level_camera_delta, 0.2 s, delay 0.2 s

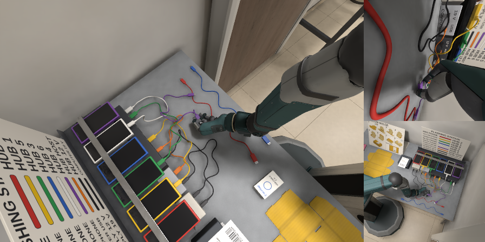R 29 708 243, -44 60 67, -84 0 -54, 4, tips 15 33 124, 15 60 126, 7 44 68. Base. Camera 719, -5 95 31, 100 5 0

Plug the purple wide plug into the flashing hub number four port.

R499501500470519485496t501506498i502491497m500500497 B500500500
